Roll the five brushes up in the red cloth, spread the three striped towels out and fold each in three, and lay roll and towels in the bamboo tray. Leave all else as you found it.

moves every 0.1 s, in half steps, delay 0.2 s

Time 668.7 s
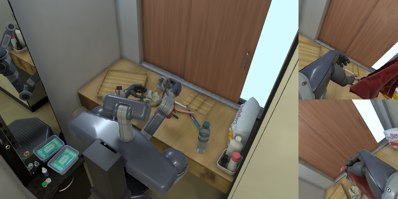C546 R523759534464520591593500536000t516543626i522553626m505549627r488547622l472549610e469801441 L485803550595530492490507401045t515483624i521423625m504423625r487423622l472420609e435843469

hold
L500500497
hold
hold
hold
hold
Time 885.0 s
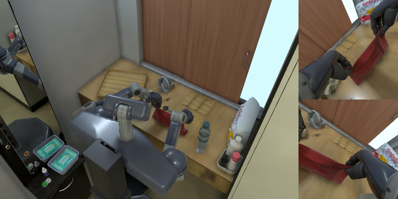C546 R548831519497599515562490578000t515544622i522553626m504551624r487547622l472549609e513834433 L508831549515599492413509451000t515458623i521445626m504447624r487452622l472450609e405804517

R517510519484498515500 L519508518491496517500
R516512518484498515500 L517510519492498518500
R516512518484500512500t502514494 L516514518491498519500
R516514518484500512500 L516514518489498518500
R515516516485500513500 L515514516489498518500
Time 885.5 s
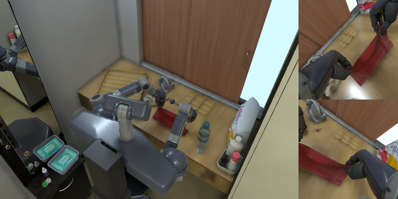C546 R552835524484599499561511579000t515544622i522553626m504551625r487547622l472549609e516826445 L512834555498598482414489449000t515458623i521445626m504447624r487452622l472450609e416797526

R515516516485500513500 L515516516491496517500
R513518515485498513500 L515518513491496517500
R515520513485500513500 L514520512491498517500
R514520512484500512500 L512520513491498517500
R511520512484500512500 L511520512491498517500
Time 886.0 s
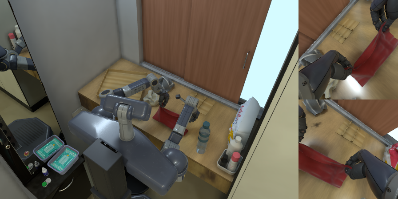C546 R556840530470594483557532575000t515544622i522553626m504551625r487547622l472549609e523815455 L516840560481594471420468450000t515458623i521445626m504447624r487452622l472450609e433791530

R511522512487500512500 L509520510491498517500
R511520509488500511500 L511520509492498515500
R508518506 L508518506
R506518503499500501500 L504518504
R504520502 L503520503
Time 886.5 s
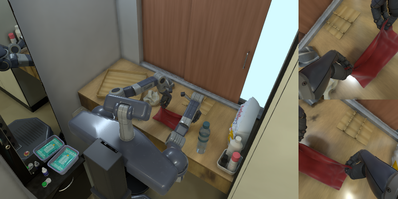C546 R558845533461587471553547571000t515545622i522553626m504551625r487547622l472549609e529806460 L518845563469588463426454452000t515458623i521445626m504447624r487452622l472450609e446788531

R504518502 L504518502
R504518502 L504518502e516498499
R503516500 L501516501
R500508500 L500508500
hold
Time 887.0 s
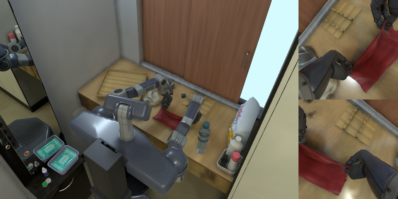C546 R559852534461587471553547571000t515545622i522553626m504551625r487547622l472549609e532805460 L519851564469588463426454451000t515458623i521445626m504447624r487452622l472450609e449789530

R500498497 L500498497
hold
hold
hold
hold
hold
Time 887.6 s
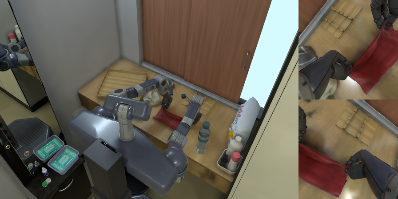C546 R559852534461587471553547571000t515545622i522553626m504551625r487547622l472549609e532805460 L519852564470588463426454451000t515458623i521445626m504447624r487452622l472450609e449789530

hold
hold
hold
hold
hold
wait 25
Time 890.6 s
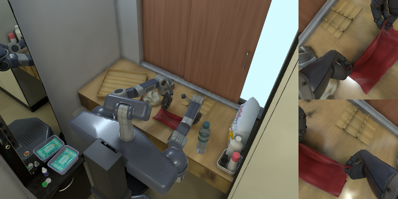C546 R559852534461587471553547571000t515545622i522553626m504551625r487547622l472549609e532805460 L519852564470588463426454451000t515458623i521445626m504447624r487452622l472450609e449789530

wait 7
R503502500501500499500 L501502499
R506508503503500497500 L504508502502500496500
R504510502507500496500 L504512502503500494500
R501512499509500495500 L500512500505500493500
R500512497510500493500 L499512499508500490500
R500510497510500493500 L499510499509498489500
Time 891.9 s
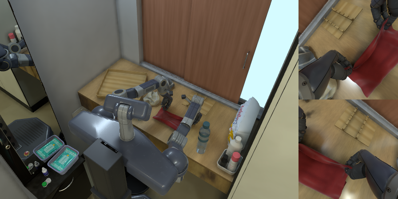C546 R560854535463589474554543572000t515544622i522553626m504551625r487547622l472549609e531808459 L520854565472589464425457451000t515458623i521445626m504447624r487452622l472450609e448791529

R499508499512500492500 L497506497509500486500
R500506497515500489500 L499504499509500486500r500499500l500499500
R499502496516500488500t501505497i499495497m500502499r500506501l499506501 L500502497511500485500t501501500i500500499m500495501r500493501l499494501
R500500497518500487500t500488501i499510500m500512500r499517502l498515502 L502500496512500481500t500513501i500488500m500487501r499484501l498484501
R501500501518500487500t500476502i499519500m500517500r500525501l500522501 L503500500512500481500t500522501i500484500m500480501r499476500l500477500
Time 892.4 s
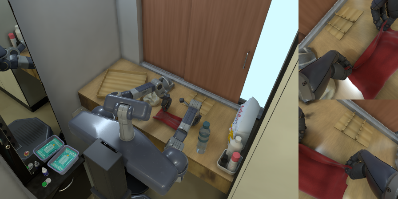C546 R561857536470594483557532576000t515544622i522553626m504551625r487547622l472549609e527814455 L520857566482594471421468448000t515458623i521445626m504447624r487452622l472450609e441795529

R504502504515500489500t500474503m500520501r500518500l501521499 L506500503509500483500t500520501i500485500r501481499
R508502506515500489500t500483502i500514500r501509499 L507500505509500486500i500489499m500490500
R508502506515500489500t500494501i500506500r501506499l501507499 L508500506511500485500t500505500m500494500r501495499l501495499
R508502509513500491500t500499500m500504501r501508499 L510500508509500486500i500497500r500498500
R509500510512500492500r500505499 L509498510508500488500m500497500
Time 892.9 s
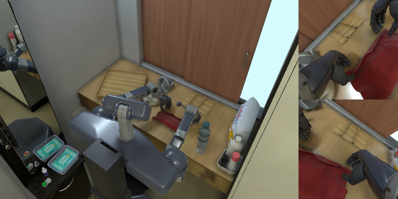C546 R562857538482598499560511580038t515519625i521573625m504572625r487570622l472575609e523823448 L522857567499598482417489445037t515479624i521428625m504427625r488427622l472426610e432802526

R512500511510500493500m500503501r500502500 L511498512508500490500m500499500l500499500e501502499
R512500511509500495500r500499500 L512500511506500492500m500501500
R512498511506500495500m500502500 L512498511505500493500
R512498511506500495500m500501500r500499500 L512496511505500493500
R512496511509500495500m500499500 L509494510506500492500
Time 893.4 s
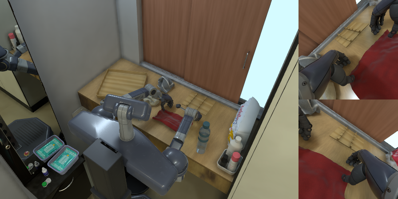C546 R565857541488599508560500580041t515519625i521574625m504575626r488576621l472577609e523824446 L525857571508599488416500445041t515481624i521426625m504424625r487425622l472423609e431804525

R510494508509500495500 L507496507506500492500
R506496503 L506496503
hold
hold
hold
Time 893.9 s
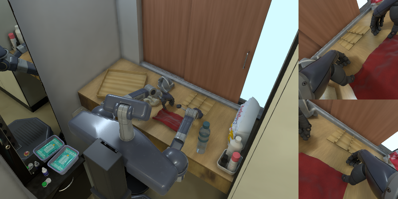C546 R568857544493599514560493580040t515519625i521574625m504574626r488575621l472577609e524824446 L528857574514599492417508445040t515481624i521426625m504425625r487425622l472423609e432805524

R499488496t500492500i500508500m500508500r500508500l500508500 L499488496t500508500i500491500m500492500r500492500l500493500
R496478493t500484500i500516500m500516500r500515500l501513499 L496478493t500517500i500483500m500483500r500485500l500485499
R492472491t500477500i500523500m500523500r500517501l501518497 L492472491t500524500i500480500m500479501r500481501l500480496
R489476488t500482500m500518500r500516500l500513496 L489474488500498500500t500518500i500485500m500483500r500482500
R484478482497500500500r500511500 L485476484499496501500i500490500
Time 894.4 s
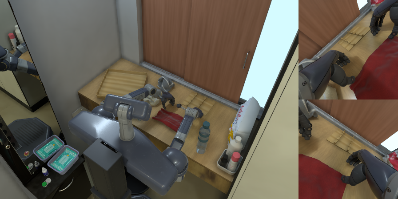C546 R567854544493599514560493580062t515509625i521586626m504585626r488585622l473587609e523824446 L527854573514599492417508445063t515492625i521414626m504414625r487414622l472412609e430804525

R477480478496498501500l499505498e485502498 L480478478497494503500r500495499l500497499
R473480473496498501500l500501500 L476480473497492503500e474492502
R469484472496498501500l500501500 L473482470498490504500
R469488472494496500500l500501500 L473486470497490506500
R472492472494496500500 L475492469497490503500
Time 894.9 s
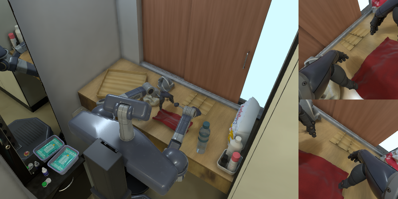C546 R561849539492599511559495581090t515494625i521599626m504599626r488599622l472599605e519826444 L522848569513599492420505441090t515506624i521400626m504401625r487400622l472401605e422803524

R473494473494496500500 L476494468497490503500
R473496473494496497500 L476496468497490503500
R473498476494496497500 L479498471497490503500
R476498476494496500500 L480498472497490503500e483502494
R480500478497496500500 L484500477499492501500
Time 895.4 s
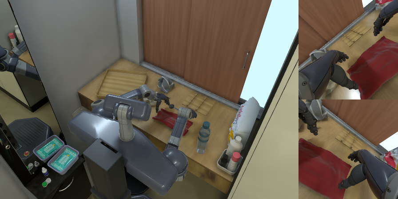C546 R553847532494600506556498583090t515494625i521599626m504599626r488599622l472598605e516829440 L515846561511599491426502433090t515506624i521400626m504401625r487400622l472401605e416805521

R481500482499496499500 L487500480500496500500
R485502484 L488502481500496500500
R489504485499500499500 L490502482500496500500
R488504487499498499500 L490504482501496501500
R488502487 L491504484500496500500
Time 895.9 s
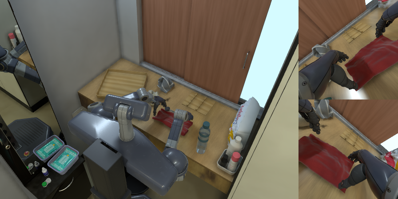C546 R549847527495600504554500584090t515494625i521599626m504599626r488599622l472598606e515831437 L511847556511599490430501428090t515506624i521400626m504401625r487400622l472401605e412807519

R492500491
L499498496
hold
hold
hold
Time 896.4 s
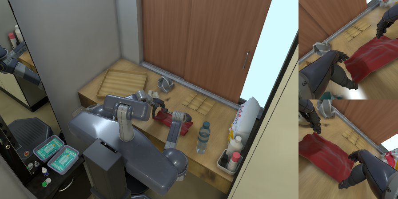C546 R546848525495600503553500585090t515494625i521599626m504599626r488599622l472598606e514833435 L509848553512599491432501426090t515506624i521400626m504401625r487400622l472401605e410809517

R499508496t500502500i500498500m500497500r500498500l500499500 L502508496501500501500t500502500i500498500m500497500r500497500l500498499
R496518496503498500500t500503501m500500499 L504518496503500503500
R496522496t500502500m500498500 L504522496504500502500
R497520497t500504500i500499500 L503522497506500500500
R496520498503498500500t500510501i500495501m500497500 L503522497e503504497
R496520496t500498500i500499500m500499500 L503520497503500500500
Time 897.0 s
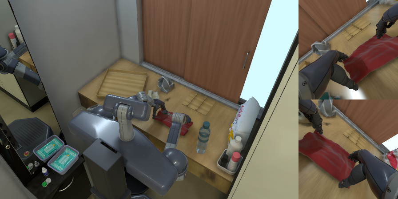C546 R546852525495600504552499585085t515497625i521597626m504598625r488597622l473594607e514834432 L510852553511599493432502427095t515508624i521398626m504398625r487398622l472399604e411811516

R497516497t500504501i500497501m500497500 L503516497
R499514499501500501500t500495498i500503499m500501500 L501514499
R500514497 L501512499
R502512496 L500510497t500498500i500501500m500502500r500503500l500502501
L500506497t500497501i500499500m500501500
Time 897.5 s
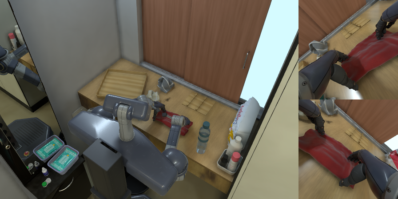C546 R545857525495600505551498586080t515500625i521595626m504596625r488597622l473594607e515835429 L510857553510599494432503427095t515508624i521398626m504398625r487398622l472399604e412812515

Rt500499500 Lt500490502i500503501m500503500r500505500l500503502
Lt500483503i499507502m500505501r500504500l500503501
Rt500502500i500499500r500497500l499501500 Lt500482502i499509502m500506500
Rt500508501i500497501m500498500r500494500l499499501
Rt500504500i500496500m500496500r500498500 L501502499503500500500
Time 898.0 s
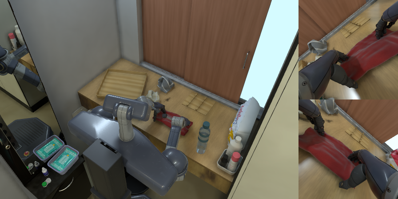C546 R545858525495600505551498586085t515497624i521597625m504597625r488597622l473594607e515836429 L510858553510599494432503427082t515500626i521403627m504402626r487403622l473405607e412812514

R501500499500500500500t500501500i500499500m500499500r500497500 Lt501491500i500502500m500502500r500502500l499498499
Rt500505500i500498500m500499500r500497500l500499501 Lt500491499
Rt500512500i500495500m500497500r500495500l500498501 Lm500502500r500502500
Rr500497500 Li500502499m500502500r500502500l499498499
Rt501517499i500491500m500494500r500497500l500498501 Lt501493499i500503499m500503500r500504500l500499500
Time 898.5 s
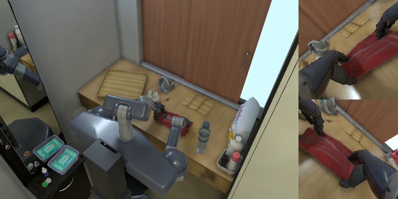C546 R545858525495600506551498586077t515503624i521593626m504595625r488591622l472593608e515836429 L510858553510599495432503427068t515490626i520409628m504407625r487405622l473408608e412812515

Rt501517499i500490500m500493500r500496500l500496500 Lt501492499i500504499m500504500r500504500l499500500
R500502500501500499500t501516499i500489500m500492500r500494500l501495500 Lt501491499i500504500m500505500r500505500l500501501
Rt500512498i500490499m500491499r500492500l500493500 L500504497503500497500t500489498i500507499m500508499r500507500l500506501
Rt501513498i500489499m500493500r500493500l500494500 Lt500489498i500508499m500509500r500509500l500508501
R500502497t501513498i500488499m500494500r500494500l500495500 Lt501488497i500508498m500508499r500509500l500508500
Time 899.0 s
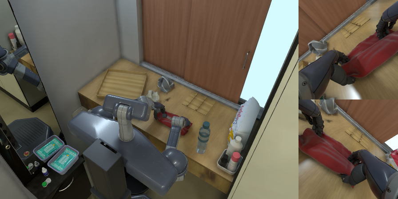C546 R545858525495600506551497586052t515518624i521585626m504586625r488584622l473586609e515836429 L511858553510599495432503427056t516484625i520414627m504412625r487411622l472409609e412813514

Rt501513498i500487499l500496500 Lt501488497i500509498m500510499r500510500l499508499
Rt501514498i500486499m500497500r500497500l500497500 Li500508499m500509499r500509500l499507498
Rt501514497m500497499r500497500l500497500 Lt500494499i500507499m500507500r500508500l500506499
R499502496503500500500t501514497i499486499m500497499r500497500l500497500 L500498497501500499500t500495500i500505500m500506500r500506500l500505500
Rt501510498i499490499m500495500r500495500l500495500 Lt500498500r500505500l500505500
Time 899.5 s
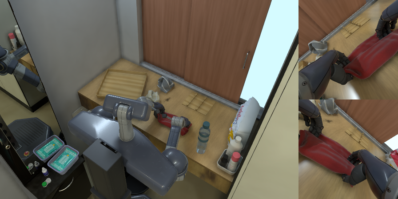C546 R545858525495600506551497586045t515521624i521583625m504578625r488577622l472579609e515836429 L511858553511599496432504427028t516469622i520427624m504425624r488424622l472424610e411813514

Rt500506499i500493499m500495500r500495500l500495500 Lt500497500i500503500m500504500r500505500l500505500
Rt500507499i500493499m500495500r500495500l500496500 L500498497501500499500t500499500m500503500r500505500l500504500
R500500497i500492499m500496500r500496500l500497500 Lt499502501i501501500m500502501l500503500
R500500497501500499500t500508498i500491499l500497500 L500498497501500499500l500502500
Rt501509498m500497500r500497500l500497500 Li500502500m500501500r500502500l500502500
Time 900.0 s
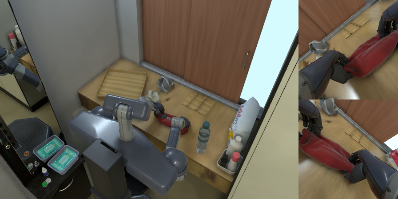C546 R545858525495600507551496586024t516533622i521572625m505572624r488570622l472572609e515836428 L511858553512599497432506427019t516466622i520431624m504432624r488434622l472431609e411814513

Ri500491499m500497500l500497500 L500498497501500499500t500499500m500502500
R500502497501500499500t501509497m500496499r500498500 Li500502500r500502500l500502500
Rt501506499r500498500l500498500 L500500497503500497500t500498500
R499504496t500501500i500495499m500498500r500498500l500498500 Lt500498500i500502500m500501500
R499504496501500499500 L500500497503500497500m500501500r500501500l500501500
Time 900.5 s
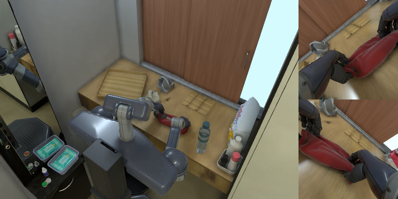C546 R545858525497600509552494585021t516534622i521570625m504570625r488566622l472568609e515836427 L511858553513599498432508427019t516468623i521433625m504434625r488436622l472434609e410815512

L500500497503500497500t500497500i500503500m500502500l500501500
R500502497501498499500r500499500 Lt501495499i500504500r500502500l500502500
Rt500504499i499495499 L499500499501500499500t501493498i500505499m500503499
Rt500506499i499494499 Lt501491497i500507498m500503499r500502500l500502500
Rm500499500 L501502499t501489497i500508498m500504499
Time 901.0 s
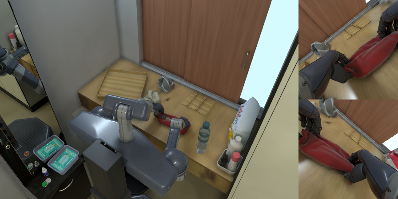C546 R545858525498599510551492586023t515531623i521569625m504569625r488564622l472566609e515837426 L510858553515599500432511427017t515467623i521433625m504436625r488438622l472436609e409816511

R500504497t501508498i500493499m500498499
Rl500499500 Lt501488497i499509498
R500504497500500500500t501509498i500492499r500499500 Lt501487496r500501500
Rt501510497m500497499 Li499510498m500503499l500501500
Rt501511497i500491498m500497500 Lt502487496m500504499
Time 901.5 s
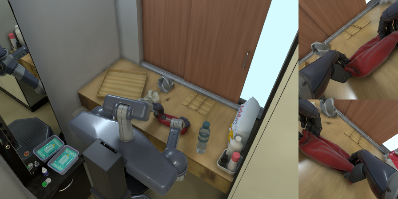C546 R545858525498599511551492586022t516532623i521569625m504568624r488564622l472566609e515837426 L510858553516599501433511427015t515466623i521433625m504438625r488440622l472438609e409816511

Rt500508498i500492498l501499500 Lr500501500
Rt500504499i500494499m500499500 Li500511497
Lt502486496l500501500
Lr500501500
Rt500506499i500493499m500499500
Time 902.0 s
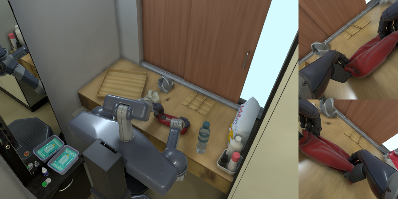C546 R545858525498599511551492586021t515532624i521569626m504567625r488563622l473565609e515837426 L510858553516599501432511427015t515466623i521433626m504438625r488441622l472439609e409816511

Rt501507498 Lm501504498
Rt500505499i500494499r500499500 Li499511497
Rl500499500
hold
hold
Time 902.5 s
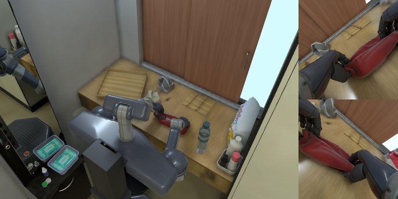C546 R545858525498599511551492586021t515532623i521569626m504567625r488563622l473565609e515837426 L510858553516599501433511427015t515466624i521434626m504438625r488442622l472440609e409816511

hold
R501502499 L501500499t502483494i499513497m500505499
R501500499 L501498499t502481493i499514496m500506498
L500496500t502480493
R500498497 L499492499m500506498r500501500l500501500
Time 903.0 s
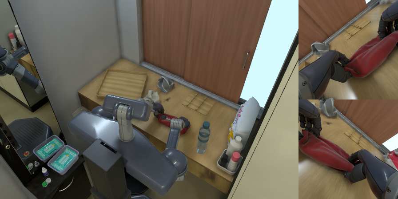C546 R545858525498599511551492586021t515532624i521569626m504567625r488562622l473564609e515837426 L510858553516599501432511427015t515466624i521434626m504438625r488442622l472440609e409816511

R500494497 L500490497t502483494i500512496m500505498
R500490497m500499500 L500488497t502486495i500511497m500504499
R500488497 L500486497t500501501i500502500m500500501r500501500l500501500
R500486497t501504499i499495499r500499500 L499482499
R501484499t501505499i500495499m500499500l500499500 L499480499r500501500
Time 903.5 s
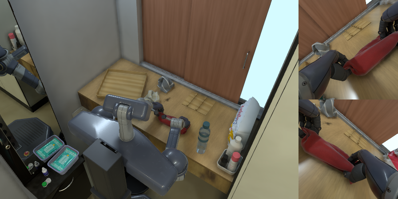C546 R545856525498599510551492586019t515533623i521567626m504566625r488562622l473564609e515837426 L510856553516599501433511427000t516455621i521441624m504442624r488443622l472440609e409815511

R501482499t501505499m500498500 L500480497t500498500i500503500m500501500r500502500l501502500
R500482497t501507499i500495499 L500482497m500502499
R500484497t501508497i499494498m500498499r499499500l500499500 L500482497r500502500l500502500e498488510
R499486499t501509497i499492498m500498499r499498500 L500484497t500496499i500503499m500502500l500502500
R499490499t501511496m500497499l500498500 L499488499r500501500
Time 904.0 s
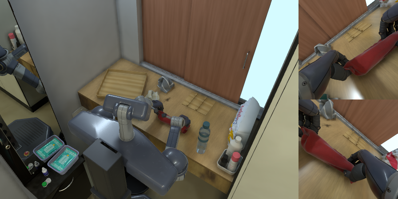C546 R545852525498599510551492586014t516536623i521565625m504564625r488561622l473563609e514836428 L510851553516599501433511427000t515458622i521442625m504443624r488445622l473443609e409813513

R500494497i500490498 Lm500502500r500501500
Rt501512496i500490497 Li500503499r500501500l500501500
Rt501509497i500493498m500498500 L500498497r500501500
Rt501508497i500494498m500498500r500499500
Rt501509497m500498500l500499500 Li499504499
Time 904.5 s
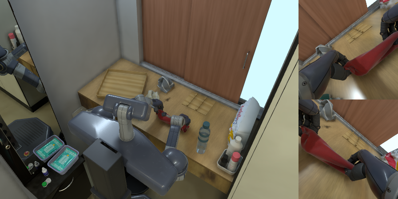C546 R545851525498599510551492586002t516543621i521559624m504561624r487559622l473561609e514836429 L510850553516599501433511427000t515457622i521442625m504444625r488446622l472444609e408812513

Rt501510496i500492497m500497499r500498500
Lt501496498
Ri499491497r500498500l500499500 Lm500502500r500501500
hold
Rl500499500 Lt501495499
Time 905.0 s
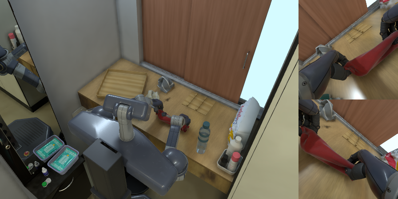C546 R545851525498599510551492586000t517545621i521559624m504558623r487558622l473560609e514836429 L510849553516599501433511427000t515457622i520443625m504444625r488447622l472445609e408812513

Rt501510496m500498500 Lm500501499
R500494497l500499500 L500496497
R500488497 L500490497i500504499m500502499l500501500
R500482497i500490497r500499500 L500484497
R500478497l500499500 L500480497
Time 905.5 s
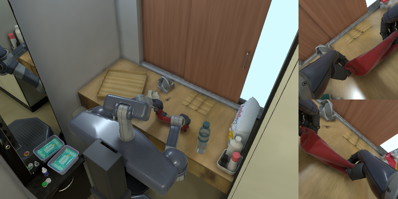C546 R545850525498599510551492586000t516545621i521559624m504558624r487556622l472559609e514836429 L510849553516599501433511427000t515457623i520443625m504445625r488448622l472445609e408812513

R500476497t501511496 L500478497t501495498
R500474497 L500478497r500501500
R500472497m500498499 L500476497
R501472499t501512495i499489496m500497499r500499500l500499500 L501476499
R500474497 L502476496
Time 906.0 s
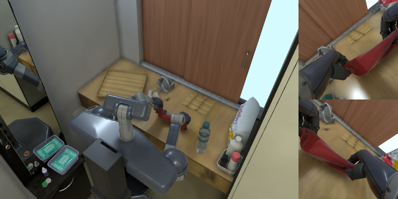C546 R545844525498599510551492586000t517545622i521559625m504558624r487556622l472557609e514834432 L510844553516599501433511427000t515457623i521443625m504445625r488448622l472446609e408810515

R500474497 L500478497
R500476497e492492515 L500480497
R500480497 L500482497
R500484497 L500486497
Le500490506
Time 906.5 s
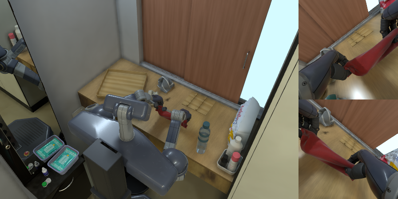C546 R545838525498599511551492586000t517546622i521559625m504557624r487555622l472556609e514832435 L510839553516599501432511427000t515457623i521443625m504445625r488449622l472446609e409808517

hold
hold
hold
hold
hold
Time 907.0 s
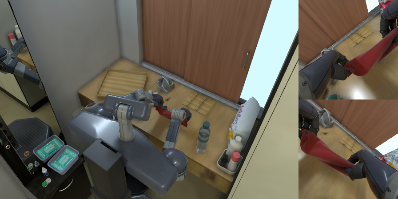C546 R545836525498599510551492586000t517546622i521559625m504557624r487555622l472556609e513832436 L510837553516599501432511427000t515457623i521443625m504445625r488449622l472446609e409806518

hold
hold
R506494503501500499500 L507492505501500499500
R512488511506502497500 L512488511504500496500
R516484515507502496500 L516484515504500496500
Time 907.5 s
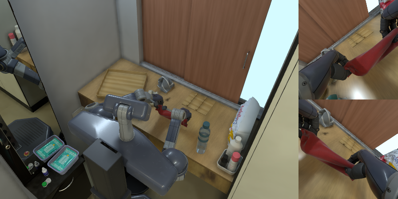C546 R545836525498599510551492586000t517546622i521559625m504557624r487555622l472556609e513832436 L510837553516599501433511427000t515457623i521443625m504445625r488449622l472446609e409806518

R518482516507502496500 L519482518504502496500
R522480518507502496500 L522480518506502495500
R523480520507502496500 L523480520507502493500
R524478521509502495500 L524478521507502493500
R524478521510502493500 L526478525507502493500
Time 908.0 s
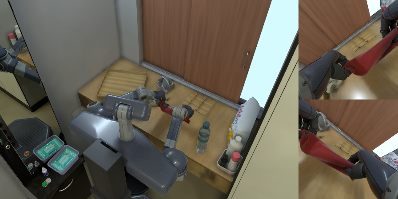C546 R550832530502599516552485584000t517546622i521559625m504557624r487555622l472556609e515829440 L515833559520598505432518428000t515457623i521443625m504445625r488449622l472446609e413805520

R526478523510502493500 L526476525507502493500e518486514
R527476524510502493500 L526476525509502492500e518486514
R527476524510502493500 L527476524509502492500
R526476523509502495500 L527476524507502493500
R526476523509502495500 L526474525507502493500
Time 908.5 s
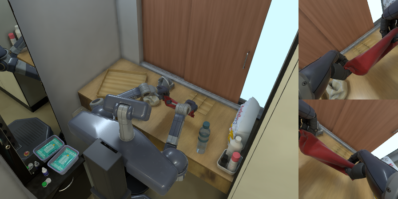C546 R557826538508597525553475581000t517546622i521559625m504557624r487555622l472556609e517827444 L523827567527596511432527431000t516457623i521443625m504445625r488449622l472446609e417802523

R526478523510502493500 L526476525507502493500
R524478521510502493500 L524478524507500493500
R523480520509502495500 L524480521507500493500
R522480518507502496500 L520480519507502493500
R520482517507502496500 L519482518506502495500e515488508
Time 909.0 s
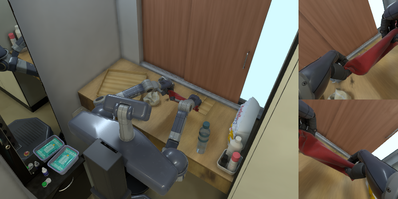C546 R565820545514594532552466578000t517546622i521559625m504557624r487555622l472556609e520823447 L530821575533593517433535434000t516457623i521443625m504445625r488449622l472446609e423800526

R518484514507502496500 L516484515504502496500e515486508
R514488509506500497500 L515486511504500496500e513492505
R507492505
R501496499501500499500 L501496499501500499500
hold
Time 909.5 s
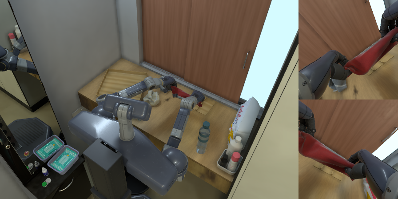C546 R570816550517591537552460575000t517546622i521559625m504557624r487555622l472556609e521821450 L535817580537591520434541437000t516457623i521443625m504445625r488449622l472446609e426798527

hold
hold
hold
Le515522492
Le526546481
